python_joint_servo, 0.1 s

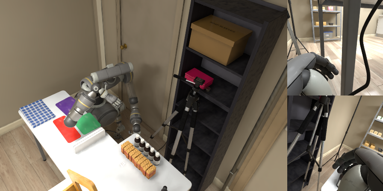R joints 121 58 -23 139 -95 90 -112, 596 -140 1052, 14 44 -89, 96 17 24, 53, tips 12 6 105, 18 72 105, 3 72 105, -10 73 102, -23 74 92. L joints 58 10 -39 80 19 -16 44, 708 -65 503, 16 -70 -70, -98 -1 -21, 45, tips 13 -11 104, 18 -68 105, 3 -68 105, -10 -69 102, -23 -70 92. Torso joints 37. Camera 1652 -918 2293, -53 53 -66, 67 74 4
right.servo_j([2.113, 1.004, -0.396, 2.421, -1.656, 1.577, -1.948])
right.gripper.move(0.053)
right.move_thumb(0.012, 0.006, 0.105)
right.move_index(0.018, 0.072, 0.105)
right.move_middle(0.003, 0.072, 0.105)
right.move_ring(-0.010, 0.073, 0.102)
right.move_little(-0.023, 0.074, 0.092)
left.servo_j([1.005, 0.179, -0.687, 1.392, 0.323, -0.284, 0.768])
left.gripper.move(0.045)
left.move_thumb(0.013, -0.011, 0.104)
left.move_index(0.018, -0.068, 0.105)
left.move_middle(0.003, -0.068, 0.105)
left.move_ring(-0.010, -0.069, 0.102)
left.move_little(-0.023, -0.070, 0.092)
torso.move(0.037)

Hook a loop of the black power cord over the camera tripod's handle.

right.servo_j([2.111, 1.005, -0.396, 2.421, -1.656, 1.576, -1.949])
right.move_thumb(0.012, 0.007, 0.104)
left.servo_j([1.016, 0.152, -0.693, 1.339, 0.318, -0.257, 0.762])
left.gripper.move(0.040)
left.move_thumb(0.013, -0.014, 0.104)
left.move_index(0.018, -0.064, 0.105)
left.move_middle(0.003, -0.065, 0.105)
left.move_ring(-0.010, -0.065, 0.102)
left.move_little(-0.023, -0.067, 0.092)
